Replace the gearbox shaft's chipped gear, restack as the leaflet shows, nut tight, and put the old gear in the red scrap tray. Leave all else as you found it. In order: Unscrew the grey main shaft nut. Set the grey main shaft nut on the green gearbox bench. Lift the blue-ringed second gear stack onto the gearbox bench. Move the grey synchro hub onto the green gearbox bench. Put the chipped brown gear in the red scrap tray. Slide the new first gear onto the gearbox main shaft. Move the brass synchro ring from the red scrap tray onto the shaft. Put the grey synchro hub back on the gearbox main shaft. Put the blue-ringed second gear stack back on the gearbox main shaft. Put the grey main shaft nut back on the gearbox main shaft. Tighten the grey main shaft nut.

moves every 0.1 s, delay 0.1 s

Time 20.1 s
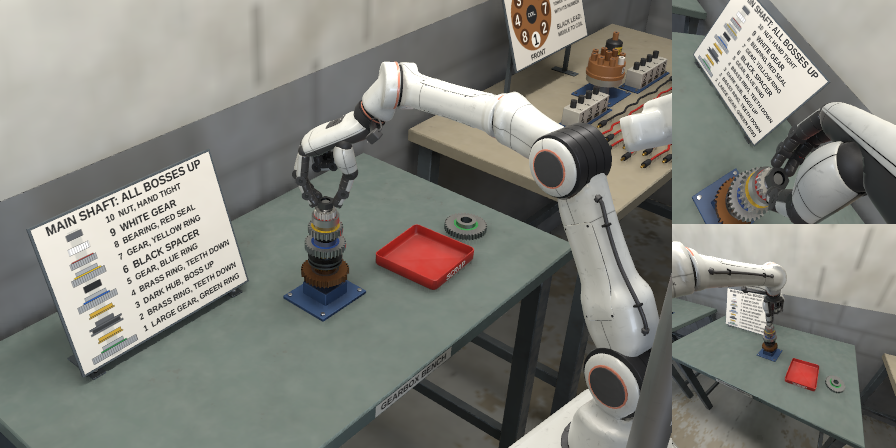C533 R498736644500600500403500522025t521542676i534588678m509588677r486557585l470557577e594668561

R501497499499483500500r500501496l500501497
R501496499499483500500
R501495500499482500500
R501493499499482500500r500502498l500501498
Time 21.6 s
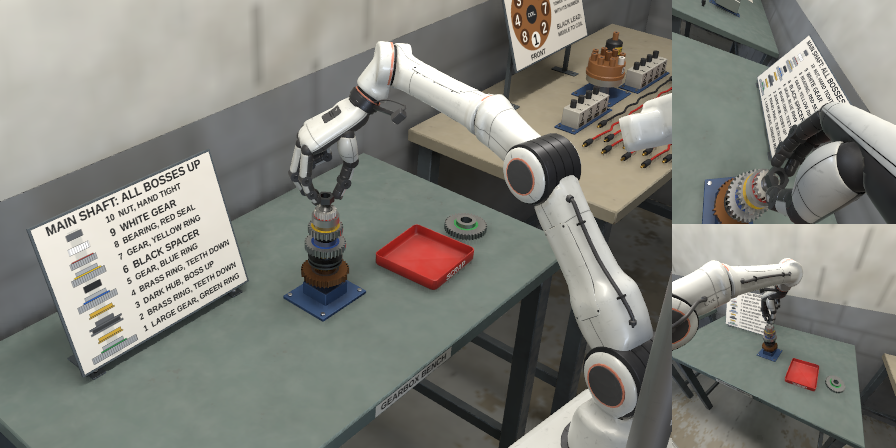C533 R498733644500600500403500478025t522542676i534589678m509588677r486561579l469559572e588679573

hold
R501499499
hold
hold
R500493498
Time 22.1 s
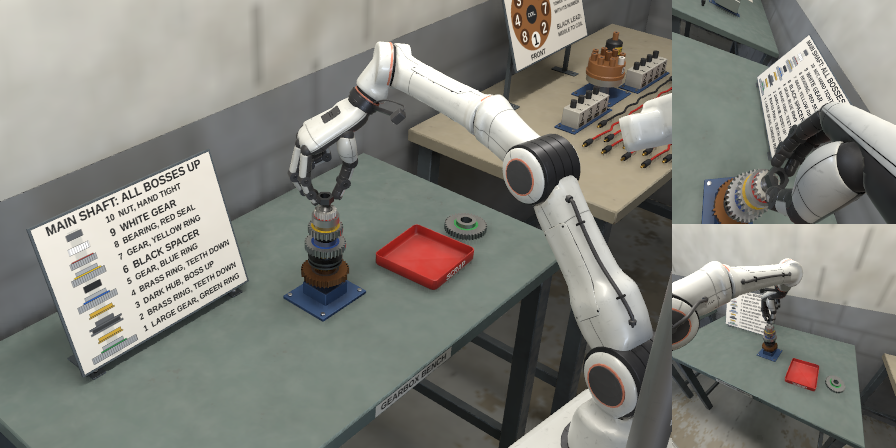C533 R498733644500600500403500478025t522542676i534589678m509588677r486561579l469559572e588679573

R499487496
R496487492
R492491486500501500500
R487500478
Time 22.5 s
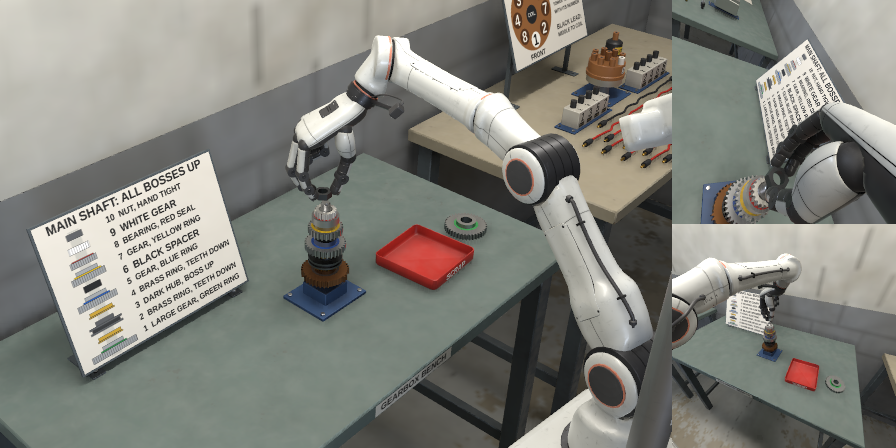C533 R496729641500600500402500478025t522542676i534589678m509588677r486561579l469559572e588678571

R483507472500502500500
R479516467
R478522464501502500500
R477529463500502501500t502514496i498492498m500496499
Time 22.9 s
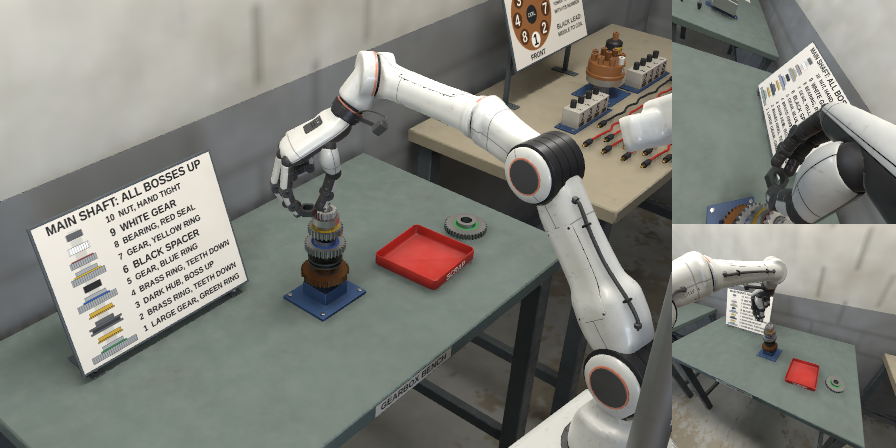C533 R487736628501600500402501481025t522542676i534589678m509588677r486561579l469559572e587673563

R478532464500502501500
R481535468500502501500
R482538470501502501500
R483541472
